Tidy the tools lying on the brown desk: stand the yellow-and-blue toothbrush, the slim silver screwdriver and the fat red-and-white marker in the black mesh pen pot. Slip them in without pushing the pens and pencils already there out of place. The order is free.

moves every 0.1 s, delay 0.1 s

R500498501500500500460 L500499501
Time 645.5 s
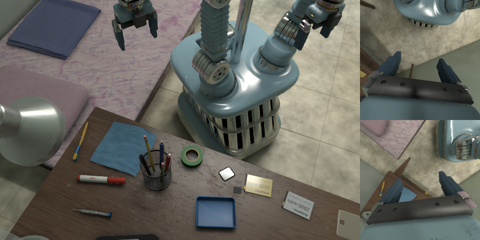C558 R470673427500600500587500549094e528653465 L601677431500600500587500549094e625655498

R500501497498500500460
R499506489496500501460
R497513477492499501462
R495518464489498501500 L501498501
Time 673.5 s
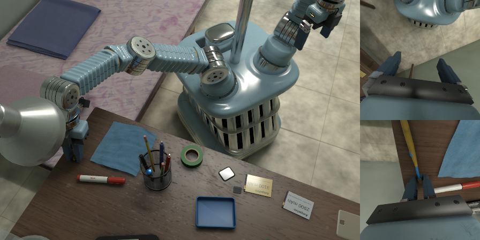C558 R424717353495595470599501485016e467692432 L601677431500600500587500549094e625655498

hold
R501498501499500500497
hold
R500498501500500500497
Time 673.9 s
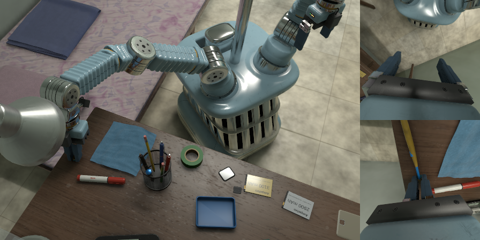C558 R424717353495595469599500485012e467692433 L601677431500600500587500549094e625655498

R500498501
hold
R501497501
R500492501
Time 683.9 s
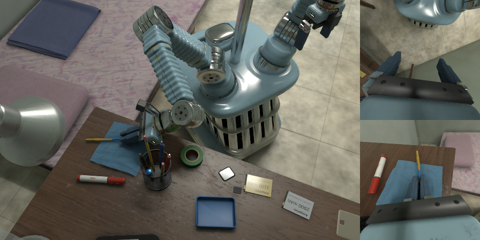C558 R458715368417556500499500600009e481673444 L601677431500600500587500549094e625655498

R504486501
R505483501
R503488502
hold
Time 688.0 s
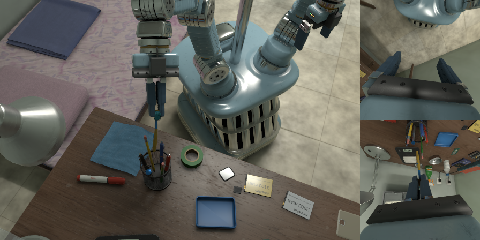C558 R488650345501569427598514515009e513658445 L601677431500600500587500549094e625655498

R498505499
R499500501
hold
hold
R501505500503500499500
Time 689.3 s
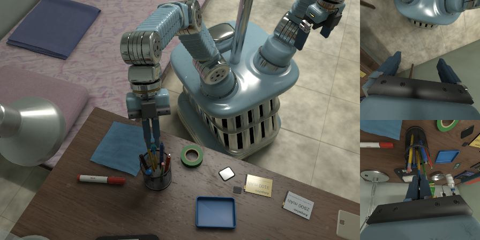C558 R485676339508583445599500514009e500664438 L601677431500600500587500549094e625655498

R499521488508500499500
R500517489507500499500
R500512490505500500500
R500507493504500500500
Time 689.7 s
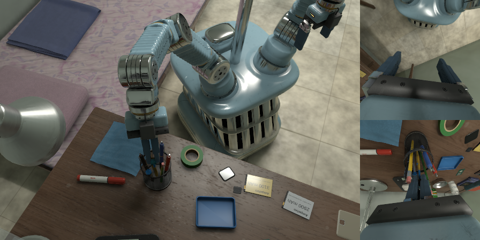C558 R484684334509589454599497514009e495670428 L601677431500600500587500549094e625655498

R500506495503500500500
R500505495503500500500
R500504496503500501500
R501502497
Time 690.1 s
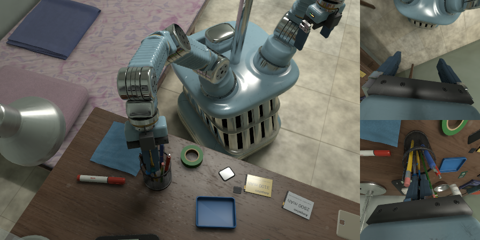C558 R484687331509590458599496514009e494674422 L601677431500600500587500549094e625655498

hold
hold
hold
hold
R499498501500500500504
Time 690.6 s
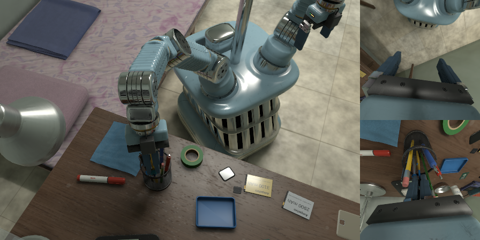C558 R484688330509591460599497514009e494675421 L601677431500600500587500549094e625655498

hold
hold
R500497502
R500496502499500500500
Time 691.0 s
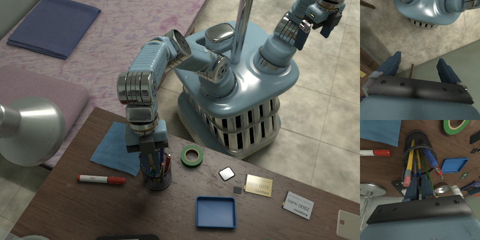C558 R484688330509591460599497514013e494675421 L601677431500600500587500549094e625655498

R500493503
R500489504498500499500
R499486505497500499500
R498484506496500499500
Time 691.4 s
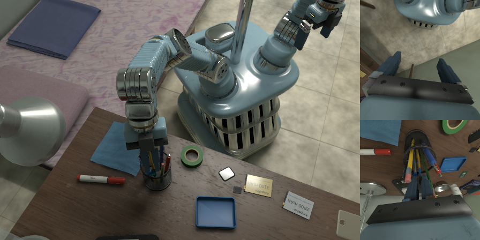C558 R484686331509590458599496514013e495675421 L601677431500600500587500549094e625655498

R498480507495500500500
R498473509493500500500
R495463514491499500500
R492456519490496501500
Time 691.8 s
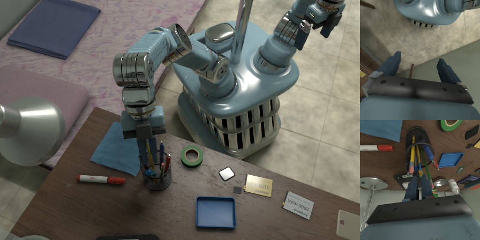C558 R482676334510586450599497514013e496671426 L601677431500600500587500549094e625655498

R488463524492491505500
R485476525495487508500
R483489524498484511500
R483497521500483511500
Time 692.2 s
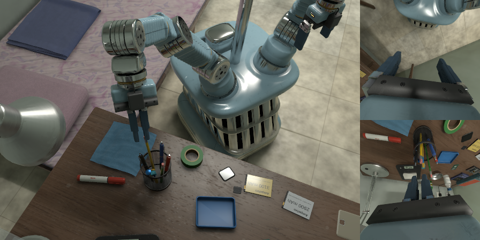C558 R477665343510583445595507529013e496669430 L601677431500600500587500549094e625655498

R484503519502483512500
R484507517503483511519e491502505
R485510514504484511500e491503503
R485512511504484511500e492504500
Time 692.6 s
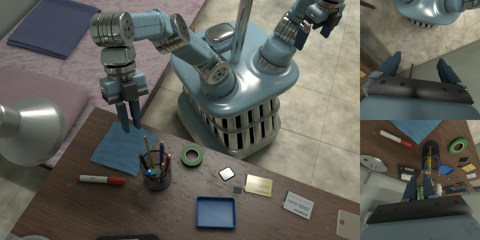C558 R470668349510586450584520551032e493669432 L601677431500600500587500549094e625655498

R487513507504484511500
R487515505505484511500
R488518502505483511500
R489519499505484511500
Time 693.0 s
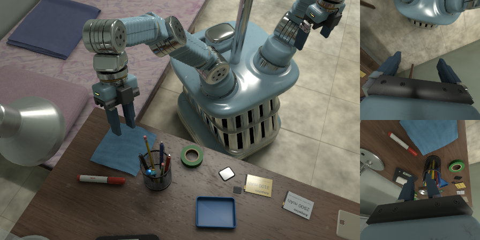C558 R466673351507590456570527567032e491671431 L601677431500600500587500549094e625655498

R489520497506484511500
R490520496506484511500
R490522494506484511500
R489523494506484511500
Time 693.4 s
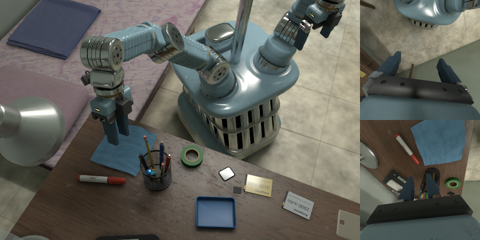C558 R462682349503594465549530582032e489674428 L601677431500600500587500549094e625655498

R489524492507484510500
R490526490507484510500
R491528487507485510500
R493530485507485510500
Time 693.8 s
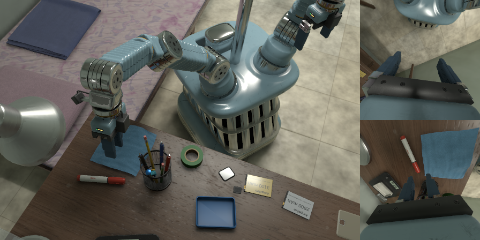C558 R457693345497596474526526593032e488678423 L601677431500600500587500549094e625655498

R496531481508487508500
R499531479508489506500
R501527483506493503500
R501520491
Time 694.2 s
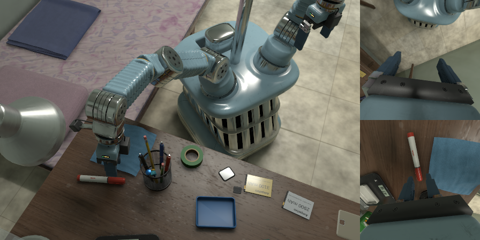C558 R456707337491598484506517598032e489686412 L601677431500600500587500549094e625655498

R501509498
R500502501500500500500
hold
R500498501
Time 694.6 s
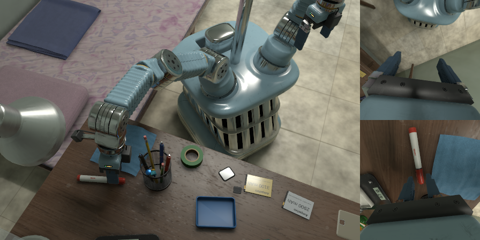C558 R456709336491598484505516599032e488687412 L601677431500600500587500549094e625655498

hold
hold
R500506500500500501500
R500514499
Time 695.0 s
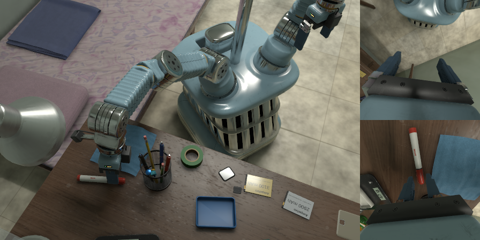C558 R456710336491598484506516599032e488687412 L601677431500600500587500549094e625655498

R500517498
R500514498
R500507499
R500502501
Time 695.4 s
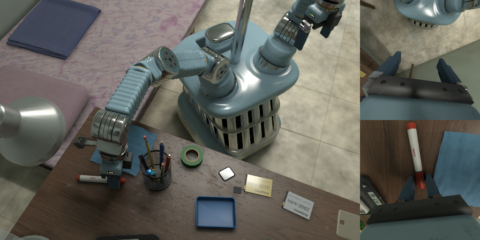C558 R456716335490598485506516599032e485686415 L601677431500600500587500549094e625655498

hold
R500498501500500500497
R500498501500500500496
hold
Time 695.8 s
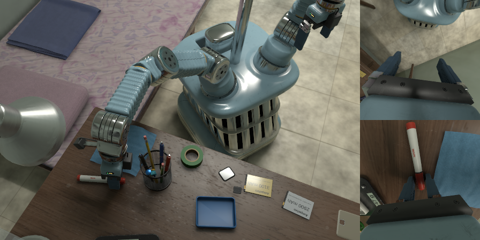C558 R456717335490598485506516599028e485686415 L601677431500600500587500549094e625655498

hold
hold
R501498501500500500497
R501498501500500500496
hold
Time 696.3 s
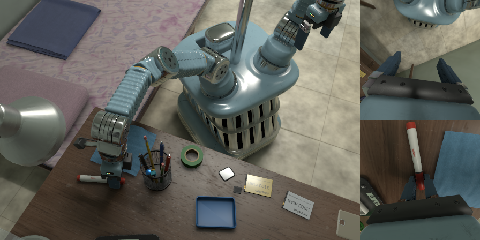C558 R456716335490598485506516599024e485686415 L601677431500600500587500549094e625655498

R500498502499500500497
hold
R500498502500500500497
hold
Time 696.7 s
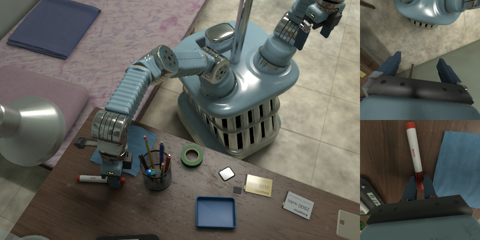C558 R456716335490598484506516598020e485685416 L601677431500600500587500549094e625655498

hold
R500495501
R500490501
R501488501
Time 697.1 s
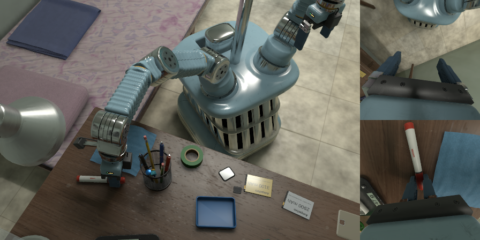C558 R456716335490598485506516599019e485686415 L601677431500600500587500549094e625655498

R501491501
hold
hold
hold
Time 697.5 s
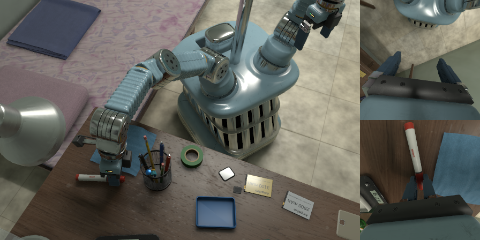C558 R456713335490598485506516599019e487687413 L601677431500600500587500549094e625655498

hold
hold
R499496510e494495513
R498494521e490485528
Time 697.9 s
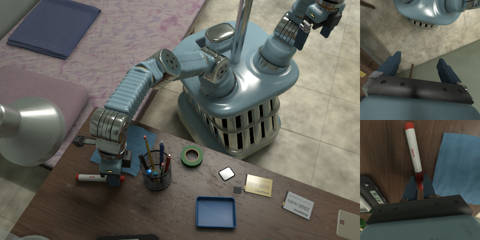C558 R456714335490598485506516599019e487687413 L601677431500600500587500549094e625655498

R498489537499498501500e492471547
R499487549e504460557
R500489559500497500500e527451559
R501495561501497499500e552449547
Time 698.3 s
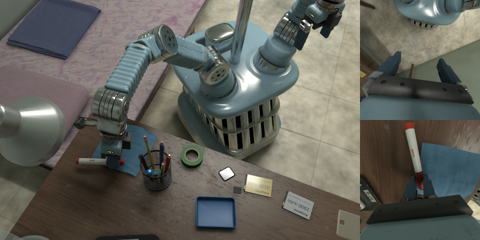C558 R455710352490598484503517599019e488672435 L601677431500600500587500549094e625655498

R501505552
R501512540
R500515523
R501512510
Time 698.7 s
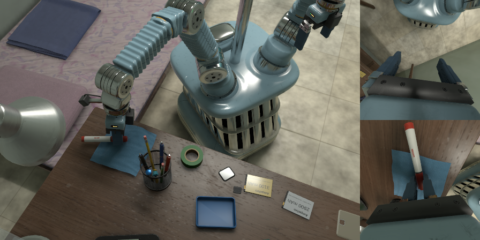C558 R455714368490598484501516599019e507660443 L601677431500600500587500549094e625655498

R501507502
hold
hold
R500499502
hold
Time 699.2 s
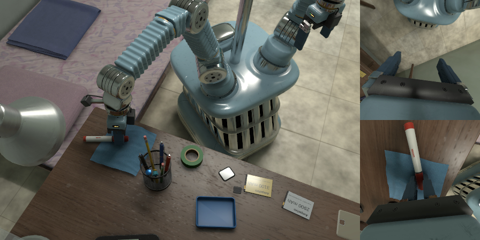C558 R455716368491598484501516599019e507660443 L601677431500600500587500549094e625655498

hold
R500499501500500500506
hold
hold
hold
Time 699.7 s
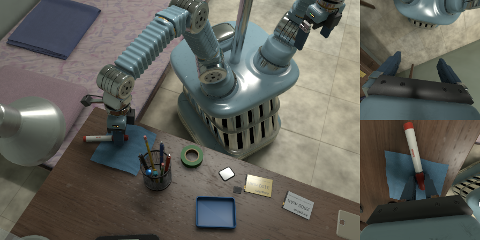C558 R455716368491598484501516599025e507660443 L601677431500600500587500549094e625655498

R501494501
R501487503
R502476504500500503500
R505467506501500507500e511496504
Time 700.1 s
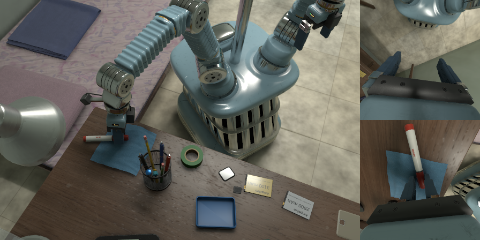C558 R455713369490598484501516599025e508659443 L601677431500600500587500549094e625655498

R507465505502501512500
R509471504503501517500
R509481502503502520500
R509488501503502521500
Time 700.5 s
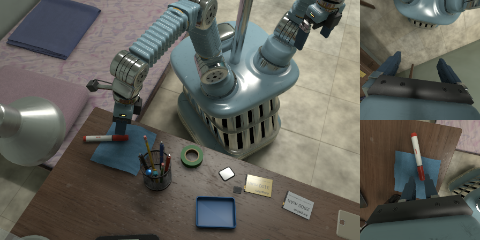C558 R458703370473596487500513599025e514657445 L601677431500600500587500549094e625655498

R508492500503502521500
R508495500504502521500
R508497499504502521505e525498501
R508499499504502522500e523499500
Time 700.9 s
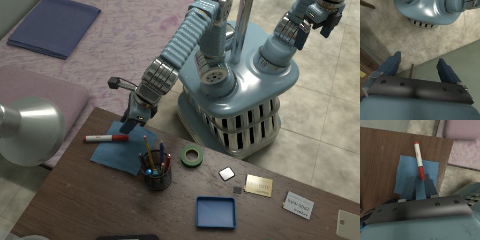C558 R461700370448585493499508600027e526656446 L601677431500600500587500549094e625655498

R507501499503501521500e518500500
R507503499503501521500e516501498
R504507499503502520500e511501495
R501511499503502519500e505502492
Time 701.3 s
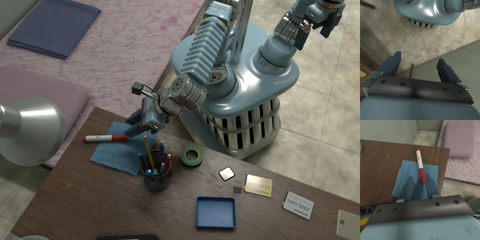C558 R464702369423564499500502600030e534656445 L601677431500600500587500549094e625655498

R496514500502501514500e496502492
R493514501501500508500e486501495
R493511501501500503500e483500497
R496505501500500501500e489500498
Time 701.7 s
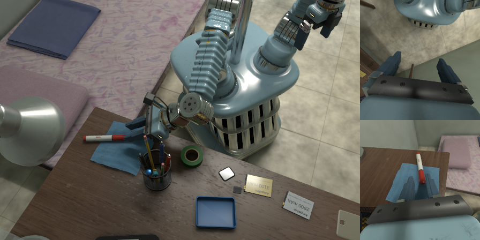C558 R462708369415553501501500600030e533656443 L601677431500600500587500549094e625655498

hold
hold
R501498501
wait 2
R496504503500499500500e492500503
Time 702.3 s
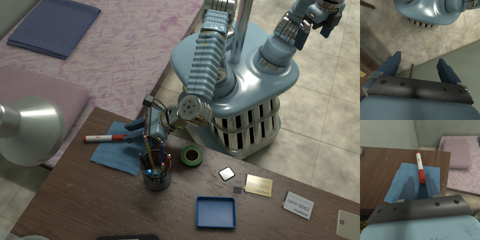C558 R461709368415553501501500600030e530656443 L601677431500600500587500549094e625655498

R491511505500497500500e487500505
R488515505e484500503
R490512503e484501500
R494507501
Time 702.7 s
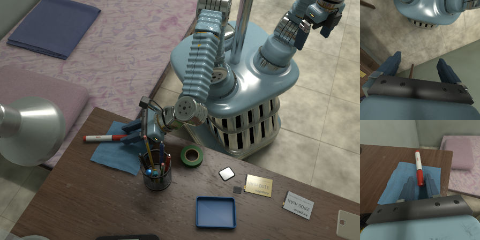C558 R458714370415553499498500600030e525656444 L601677431500600500587500549094e625655498

hold
hold
R501498501500500500497
R501498501500500500496
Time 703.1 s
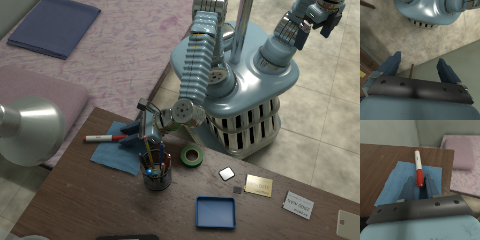C558 R457715369415553499498500600030e523656444 L601677431500600500587500549094e625655498

hold
R500498501500500500497
hold
R500498501500500500497
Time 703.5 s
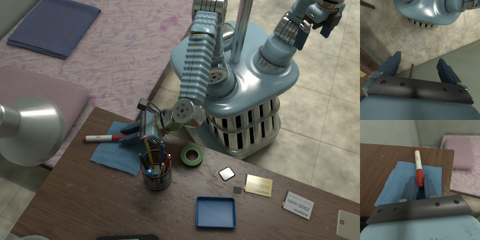C558 R457715369415553499498500600023e523656444 L601677431500600500587500549094e625655498

hold
R500498502500500500497
hold
hold
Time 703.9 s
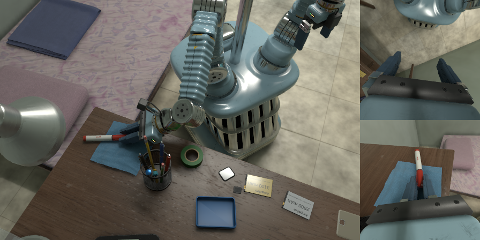C558 R457715370415553499498500600019e523656444 L601677431500600500587500549094e625655498

R501497501
R503490501
R505483501
R505485501
R502492501
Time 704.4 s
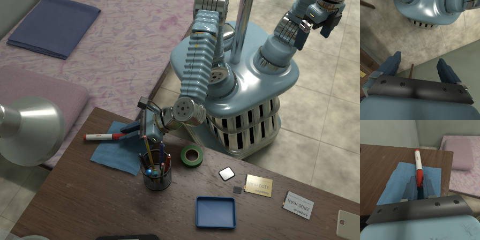C558 R458712369415553499498500600019e525656445 L601677431500600500587500549094e625655498

hold
R500498501
hold
R502496501498501500497
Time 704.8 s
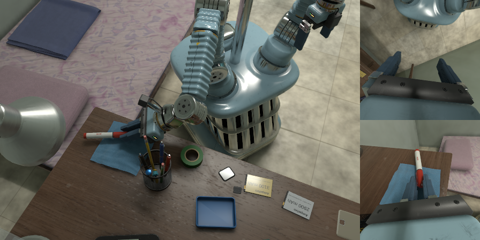C558 R458710369415553499498500600019e525656445 L601677431500600500587500549094e625655498

R503493501496502499500
R506488501493504497500
R509483501490507495500
R512479501487509493500
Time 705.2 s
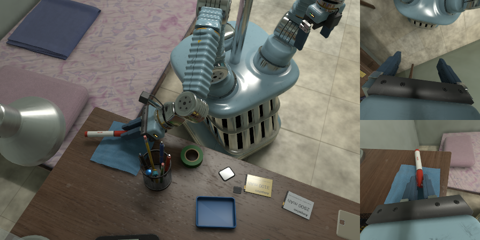C558 R460707369417556499504508600019e527655446 L601677431500600500587500549094e625655498

R513476501485511493500
R513475501484511493500
R513475500484511492500
R514475500484511492500
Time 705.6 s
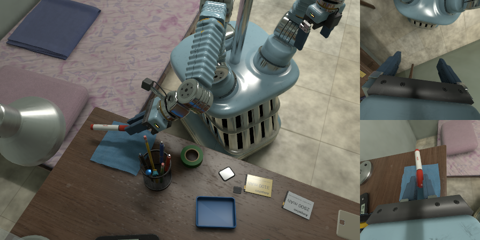C558 R465698369423564498520527594019e529655448 L601677431500600500587500549094e625655498

R514475500485511492500
R514475500485511493500e506500501
R514475499485511492500e506500500
R514475499484511492500
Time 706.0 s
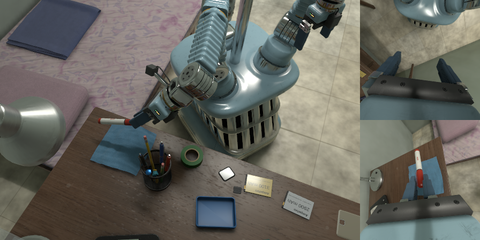C558 R470690369429570495534541585019e530655449 L601677431500600500587500549094e625655498

R514475498484511492500
R514474499485511492500
R515474498485511492500
R514475498485511491500
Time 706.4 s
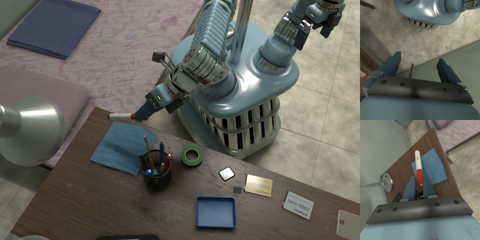C558 R476680367437577490553553566019e531655449 L601677431500600500587500549094e625655498

R515474498484511491500
R515474498485511491500
R515474497485511491500
R514474496485511491500
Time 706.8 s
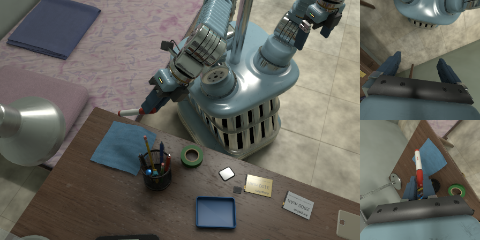C558 R482671366444581482568557546019e531655448 L601677431500600500587500549094e625655498

R514474496484510491500
R515473496484510491500
R515474496485510491500
R515474495485510491500
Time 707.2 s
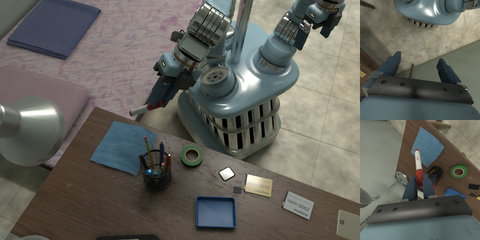C558 R488661364451583472580555524019e530655446 L601677431500600500587500549094e625655498

R515474495485510491500
R514474495484510490500
R513475494484510490500
R512475493484510490500
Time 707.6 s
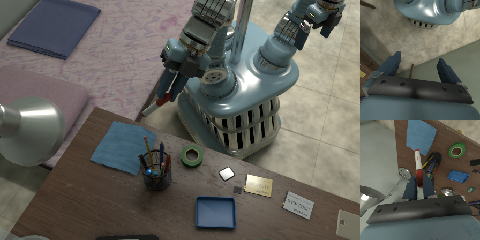C558 R493653362457582463588548504019e530656444 L601677431500600500587500549094e625655498

R512476492485509490500
R511477491485509490500
R509479489485509491500
R506482487485510491500
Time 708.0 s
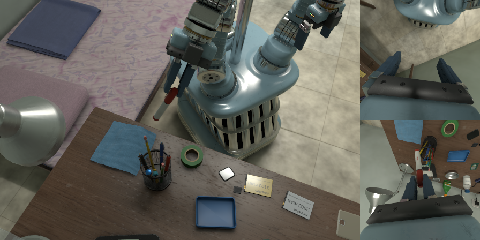C558 R497644358462579452592535484019e529657439 L601677431500600500587500549094e625655498

R502485486485510490500e492502495
R498489484484511490500e488501500
R493492483485511490500e486501503
R489500483487511491500e488500503
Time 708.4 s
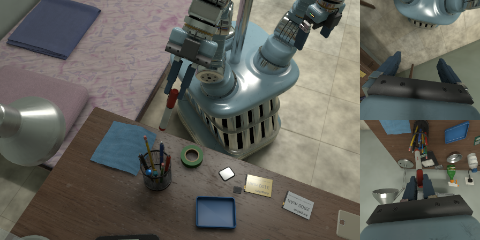C558 R497640352464573442592518465019e527658437 L601677431500600500587500549094e625655498

R482507485490512491500e488499506
R481512489493511493500
R484510494495508495500
R490506498497505497500
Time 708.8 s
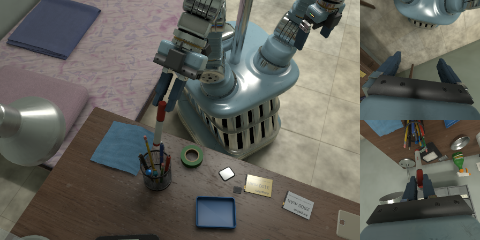C558 R491643346463569439587503450019e523658438 L601677431500600500587500549094e625655498

R496502500
hold
hold
R500498502
